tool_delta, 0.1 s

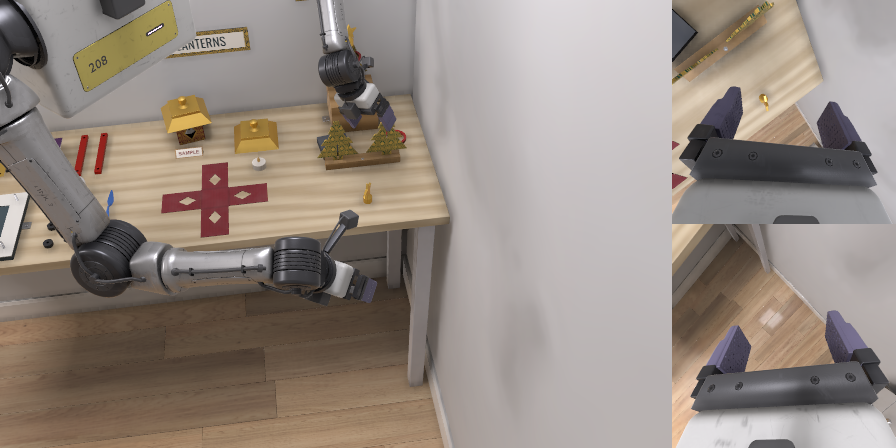R -31 966 798, 38 81 45, 86 -12 -50, 94. L 40 1058 1372, 42 91 7, 77 -31 -55, 94. Base. Camera 1263, -3 72 70, 100 4 0

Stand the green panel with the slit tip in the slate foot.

R500500500 L505495505498505519500 B500500500
